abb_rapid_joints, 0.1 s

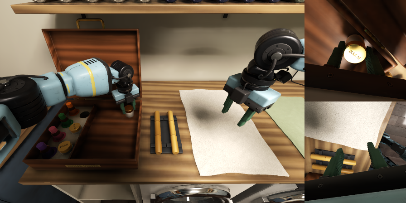R joints 137 53 -112 115 -73 85 -58, 421 -259 197, 0 0 -100, -90 -43 0, 50. L joints 105 15 -101 60 -85 80 -104, 599 117 47, -1 -1 -100, 52 -85 0, 43. Torso joints 478. Base. Head 0 42. Camera 146 0 505, 74 0 -67, 0 -100 0
T_ROB_R: MoveAbsJ [137.2,53.1,-112.4,114.7,-72.5,85.3,-57.9], vmax, fine, tool0;
T_ROB_R: g_MoveTo 50.2;
T_ROB_L: MoveAbsJ [105.4,15.1,-100.6,60.0,-84.8,80.0,-104.0], vmax, fine, tool0;
T_ROB_L: g_MoveTo 42.7;
Set_torso [478.5];
Set_base [0.0,0.0,0.0];
Set_head [0.0,42.0];

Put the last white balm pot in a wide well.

T_ROB_L: MoveAbsJ [105.7,15.1,-100.5,60.2,-84.7,80.3,-103.9], vmax, fine, tool0;
T_ROB_L: g_MoveTo 33.1;
Set_base [-0.1,0.0,0.0];
